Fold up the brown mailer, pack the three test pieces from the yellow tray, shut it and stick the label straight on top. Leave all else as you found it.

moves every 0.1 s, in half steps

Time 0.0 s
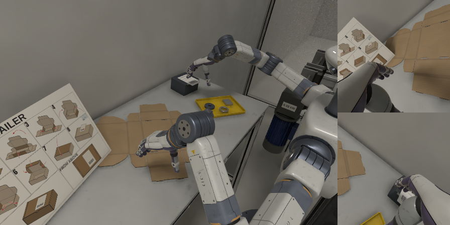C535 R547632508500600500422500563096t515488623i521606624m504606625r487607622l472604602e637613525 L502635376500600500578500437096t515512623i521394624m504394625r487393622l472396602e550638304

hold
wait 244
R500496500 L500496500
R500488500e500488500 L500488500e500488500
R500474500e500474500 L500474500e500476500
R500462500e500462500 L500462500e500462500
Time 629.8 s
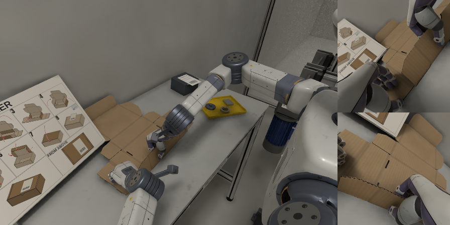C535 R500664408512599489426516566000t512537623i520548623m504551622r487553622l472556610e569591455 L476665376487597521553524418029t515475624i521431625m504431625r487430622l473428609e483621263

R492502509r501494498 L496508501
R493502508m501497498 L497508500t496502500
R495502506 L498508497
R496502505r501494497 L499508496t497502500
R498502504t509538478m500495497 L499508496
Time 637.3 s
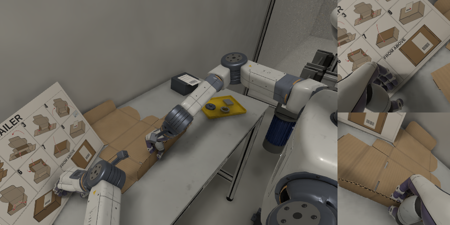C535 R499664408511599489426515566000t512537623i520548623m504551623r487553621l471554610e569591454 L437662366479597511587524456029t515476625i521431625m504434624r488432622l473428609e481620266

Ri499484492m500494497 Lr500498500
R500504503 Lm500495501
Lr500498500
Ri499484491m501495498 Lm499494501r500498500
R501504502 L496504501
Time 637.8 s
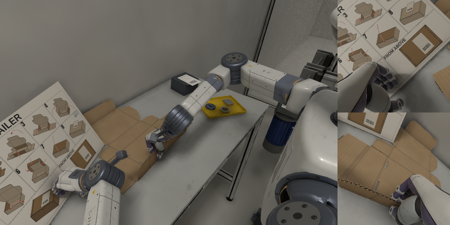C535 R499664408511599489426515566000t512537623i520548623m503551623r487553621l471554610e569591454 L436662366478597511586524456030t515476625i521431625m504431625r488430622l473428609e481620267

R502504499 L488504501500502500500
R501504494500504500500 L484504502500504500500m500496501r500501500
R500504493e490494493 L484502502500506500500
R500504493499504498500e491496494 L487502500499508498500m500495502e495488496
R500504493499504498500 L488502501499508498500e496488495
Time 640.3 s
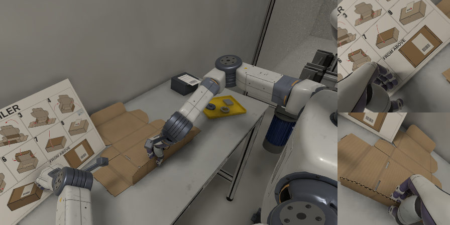C535 R499664400510599488435516574000t512538623i521549623m503552622r487553621l472553609e562592449 L424662368482597516573525436030t515476625i521431625m504431625r488430621l473428609e479615267

hold
Lm501497500
Rl499500500
L500502500t500503499i500497500m501494500r500497500l500497500
R505504504 L510496493t500507499i500493500m500488500r500492500l500493500
R512504513 L522488486t500507500m500488501
R520504520 L532480479m500494500
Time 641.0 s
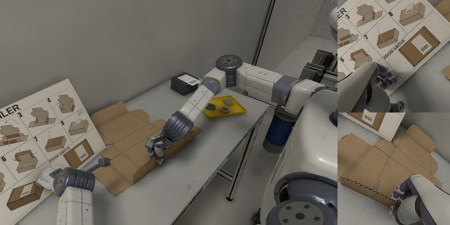C535 R500664401510599488435516574000t512538623i521549623m503552622r487553621l471553610e563592450 L426660367482597516573525436045t515482624i521424625m505420625r488423622l473421609e479614265

R524504525 L539476478m500501500
R526504528 L548466477m499504500
R527504530e528490521 L558456474
R533504520502504499500e523490518 L565450473499502498500
R537504509502508499500e520502513 L570450473499504498500
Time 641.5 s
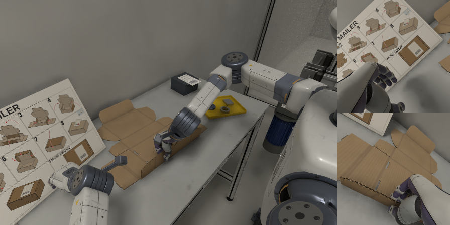C535 R507664406509599488436515576000t513538623i521549623m503552622r487553621l471553610e570590455 L440651360482597516572524435045t515484625i521424625m504423625r488422622l473421609e482610255

R536504495500510500500e509504506 L578462481499520498500
R534504485499510498500e500504500 L589480488496542498500
R532504479499508498500 L595494493495558496500e515466456
R529504475500508497500t507536480m501496498r501496498l502499499 L595494493496562498500
R521504482 L596492495498564497500
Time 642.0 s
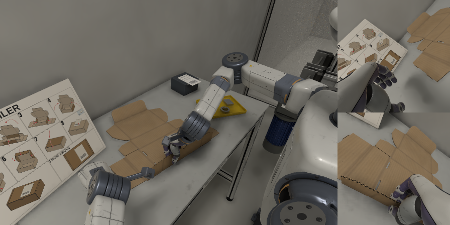C535 R514664403508599487442515580000t512538623i521549623m504552622r487553621l472552609e571591455 L463646357489598519542522412045t515484625i521424625m504423625r488422622l473421609e485603245

L599496495498564497500
Ri498483490m500495497 L596494495496564498500
L596496495496562498500
R502504499500500500500 L598494496495562496500
Ri498484491m501495498l499500500 L595494496495560496500
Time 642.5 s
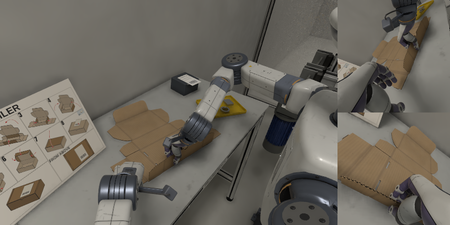C535 R515664402508599487443515581000t512538623i522549623m503552622r487553621l473552609e570591455 L488645355501598518491518402045t515484625i521424625m504423625r488422622l473421609e487599241

L567496499498544497500
L530498500
Ri498482491l500499500
hold
L498502501500502500500
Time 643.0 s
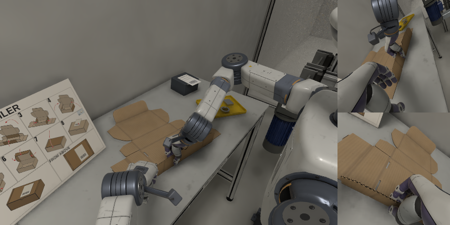C535 R515664402508599487443515580000t512538623i521549623m504552623r487553621l472552609e570591455 L494644355504598517478517404045t515484625i521424625m504423625r488422622l473421609e486600243

hold
Ri498483491
hold
hold
Rt507535481i499481489l499500500
L500500500
L502500499
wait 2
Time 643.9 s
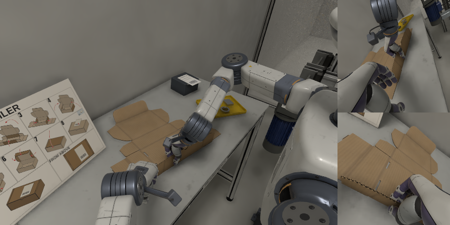C535 R515664402508599487443515581000t512538623i520549623m504552623r487553621l471552609e570591455 L494644355504598517477517404045t515484625i521424625m504423625r488422622l473421609e486600243

hold
R500500500500500500500
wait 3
Rt505526488i499487493m500496498r501497499
Rt501508497i500496498m500499499r500499500
Rt500499500i500501500m500501500r500501500l500501500
Rt500497500i498503500m500504500r500504500l500504500
Rt500496500i500506501m500506501r500508500l500506500
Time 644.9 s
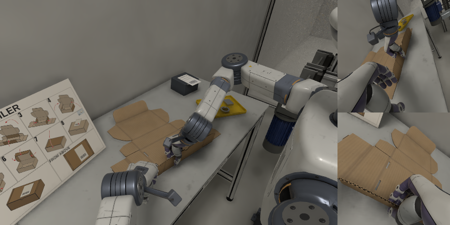C535 R515664402508599487443515581002t512534623i521550623m504553622r487554621l471554609e570591455 L494644355504598517477517404045t515484625i521424625m504423625r488422622l473421609e486600243

Rt502483500i499518501m500515502r500520500l500519500
Rt503468500i500531502m500527503r500525501l501525501
Rt502464501i500539502m500532503r500530501l500535497
Rt501468498i500534500m500540499r501529500l500530494
Rt500472493i501545486m500539491r501534493l498533484
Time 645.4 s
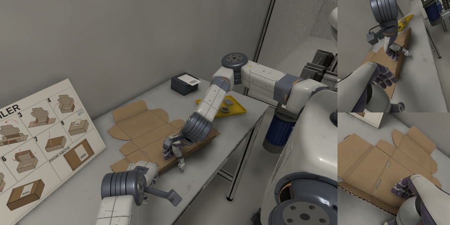C535 R515663402508599488443515580080t515495624i521591627m504590626r487591623l471593607e570591455 L494644355504598517477517404045t515484625i521424625m504423625r488422622l473421609e486600243

Rt500472487i500545475m500544480r501536485l498529479
Rt499477485i500526482m501533478r500526486l499520483
Ri500509492m500515488
Rt500494493m500501498r500507494l500505494
Ri500499501m500497503
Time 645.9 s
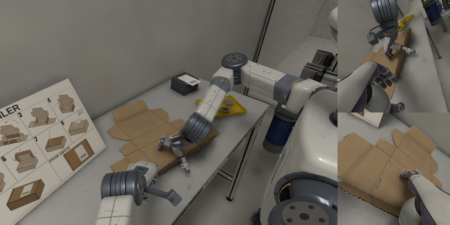C535 R515664402508599487443515581096t514465607i521631606m504633605r488628607l470623586e570591455 L494644355504598517477517404045t515484625i521424625m504423625r488422622l473421609e486600243

Rm500497503
hold
hold
R500496500
R503482498499500498500
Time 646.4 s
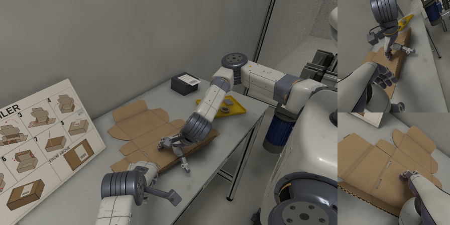C535 R515664402508599487443515581096t515464606i521630607m504630608r488631604l469625583e570591455 L494644355504598517477517404045t515484625i521424625m504423625r488422622l473421609e486600243

R508466497
R508456497
R506448495
R504434495
R500422497500496500500e508452504
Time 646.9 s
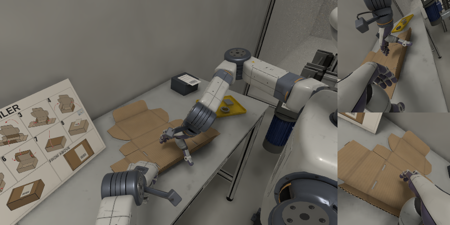C535 R516652401509599487443516581096t515464606i521630607m504630608r488631604l469625583e571586456 L494644355504598517477517404045t515484625i521424625m504423625r488422622l473421609e486600243

R495438506501480502500e520458510 Le500500500
R490462513501462504500e533472517
R483484520499448506500
R480498523499440506500
R478502524499438506500
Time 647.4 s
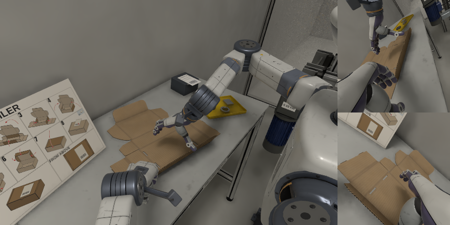C535 R514643404509599490419513557096t515464606i521630607m504630608r488631604l469625583e580580461 L494644355504598517477517404045t515484625i521424625m504423625r488422622l473421609e486599243

R478500524500438507500
R478500524499436508500e553500520
R478500524499436508500
R479500526499436508500
R479500526500436507500
